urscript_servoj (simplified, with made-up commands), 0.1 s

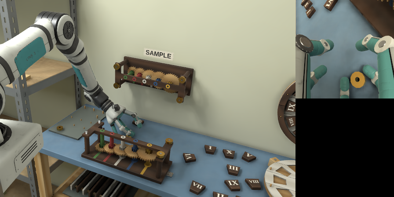R joints 10 66 83 -66 65 -34, 575 -298 45, -24 -80 -55, 15 53 -84, 70, tips 0 -43 146, 40 -13 146, 25 35 147, -25 35 147, -40 -13 146. Torso joints 778. Base. Camera -422 -462 688, 90 10 -43, 14 -99 6
servoj([0.1684, 1.1562, 1.4443, -1.1558, 1.1355, -0.6012])
rq_move(142)
set_thumb([0.000, -0.043, 0.146])
set_index([0.040, -0.013, 0.146])
set_middle([0.025, 0.035, 0.147])
set_ring([-0.025, 0.035, 0.147])
set_little([-0.040, -0.013, 0.146])
set_torso([0.778])
set_base([0.000, 0.000, 0.0000])

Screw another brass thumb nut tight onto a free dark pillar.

servoj([0.1938, 1.0859, 1.5060, -1.1309, 1.0480, -0.6478])
rq_move(141)
set_index([0.041, -0.013, 0.146])
set_ring([-0.025, 0.035, 0.146])
set_little([-0.041, -0.013, 0.146])
set_base([0.000, 0.000, 0.0002])
